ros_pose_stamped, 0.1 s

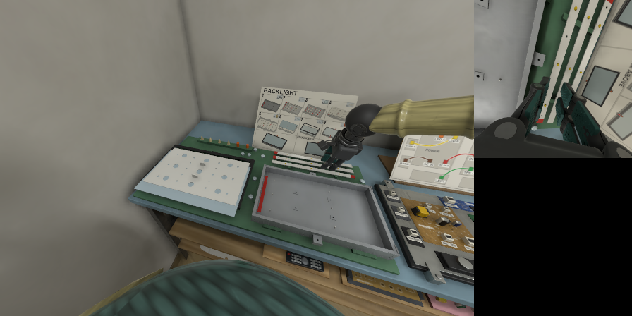R 693 -49 92, 30 7 -95, 93 22 30, 23. Base. Head 30 42. Camera 123 41 521, 64 37 -67, 50 -87 0
pose: {position: {x: 0.6928, y: -0.0493, z: 0.0921}, orientation: {x: 0.612, y: 0.775, z: 0.120, w: 0.096}}
gripper: {position: 0.0232}
base: {forward: 0.0000, left: 0.0000, turn_left: 0.000}
head: {pan: 0.521, tilt: 0.733}

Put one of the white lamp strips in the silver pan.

pose: {position: {x: 0.6950, y: -0.0492, z: 0.0833}, orientation: {x: 0.613, y: 0.775, z: 0.120, w: 0.095}}
